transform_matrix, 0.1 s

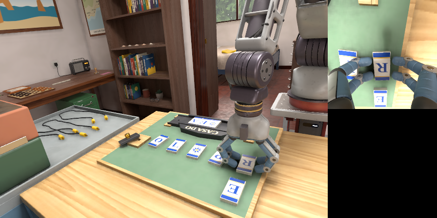R 735 -123 14, 0 0 -100, -7 100 0, 40, tips 18 -28 131, 18 28 131, -18 28 130, -18 -28 131. Base. Camera 1200 -4 369, -73 -58 -36, -58 81 -12
matrix: -0.998 -0.067 0.002 0.735 -0.067 0.998 0.003 -0.123 -0.002 0.003 -1.000 0.014; gripper: 0.040; thumb: 0.018 -0.028 0.131; index: 0.018 0.028 0.131; middle: -0.018 0.028 0.130; ring: -0.018 -0.028 0.131
base: 0.000 0.000 0.000

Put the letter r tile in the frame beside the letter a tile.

matrix: -0.998 -0.067 0.003 0.735 -0.067 0.998 0.003 -0.123 -0.003 0.003 -1.000 0.011; gripper: 0.031; thumb: 0.018 -0.023 0.131; index: 0.018 0.023 0.131; middle: -0.018 0.024 0.130; ring: -0.018 -0.023 0.131
